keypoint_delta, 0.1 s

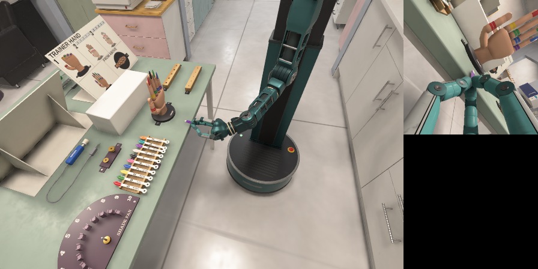R -86 696 607, -94 0 35, 30 -50 81, 0, tips 0 -6 152, 8 4 152, -6 4 151. Base. Camera 1556, -6 79 61, 100 7 0

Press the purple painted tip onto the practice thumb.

R500490500t500511494i485492491m512493492
